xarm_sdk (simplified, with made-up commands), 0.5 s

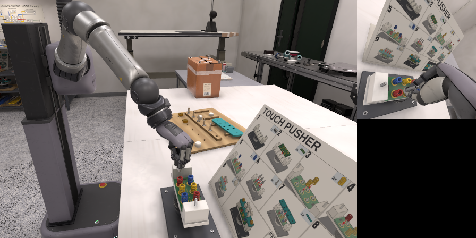R 407 -611 883, 0 0 -100, 73 -68 0, 0, tips 12 29 105, 13 46 106, 5 37 58, -8 34 52. Base. Camera 303 -1099 1220, 18 90 -39, 98 -19 2
arm.set_servo_cartesian([407.0, -610.9, 882.8, -179.9, -0.1, 46.9])
arm.set_gripper_position(0)
arm.move_thumb(12.4, 29.5, 104.5)
arm.move_index(13.5, 46.3, 106.0)
arm.move_middle(5.3, 36.6, 58.4)
arm.move_ring(-8.4, 33.8, 51.6)
base.move(0.0, 0.0, 0.0)

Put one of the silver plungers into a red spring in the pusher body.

arm.set_servo_cartesian([406.3, -612.7, 875.2, -180.1, 0.0, 46.8])
arm.move_thumb(14.4, 34.5, 102.5)
arm.move_index(13.9, 41.6, 104.6)
arm.move_middle(5.3, 36.6, 58.3)
arm.move_ring(-8.4, 34.8, 50.6)
base.move(0.1, 0.2, 0.0)
